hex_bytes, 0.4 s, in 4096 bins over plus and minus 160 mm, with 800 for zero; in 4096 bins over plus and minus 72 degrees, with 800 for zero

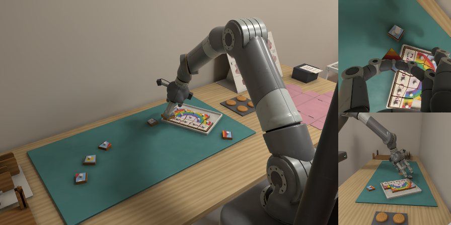R 1 713 1212, -30 93 20, 29 -11 95, 5, tips 0 -17 158, 30 95 176, 0 11 160, -30 97 176. Base. Camera 806, 0 51 86, 100 0 0

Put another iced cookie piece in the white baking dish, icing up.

344ADF69488C8226C5FFF800800800800800800800800800800800800800800800
